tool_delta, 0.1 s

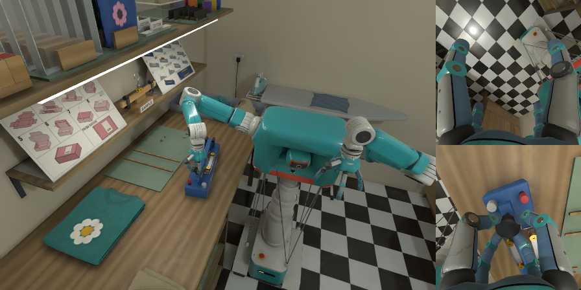R -67 793 907, -1 100 0, -27 0 96, 27, tips 0 -21 122, 20 0 123, 0 19 123, -21 0 122. L 443 609 647, 0 100 -1, -95 0 31, 126, tips 0 73 123, 73 0 123, 0 -73 123, -73 0 123. Base. Camera 1773, 2 58 81, 100 -4 0

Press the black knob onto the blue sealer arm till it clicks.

R500500503500500500485t500525486i464502473m500464473r535502476 L500500500 B500500500
